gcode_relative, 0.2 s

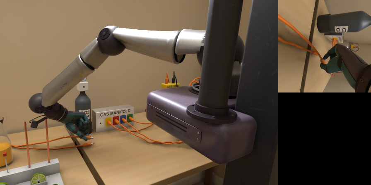R 504 227 840, -46 -50 -73, 77 -63 -6, 3, tips 15 34 124, 16 59 126, 7 45 63, -10 42 56, -22 42 51. Base. Camera -303 462 1253, 83 -50 -25, -51 -86 4

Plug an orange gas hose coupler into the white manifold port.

G91 G1 X-5.7 Y-18.3 Z43.9 A-0.4 B-0.3 C4.3 S0.0
M100 (thumb) 0.8 1.2 -1.5
M100 (ring) -0.9 1.3 -0.7
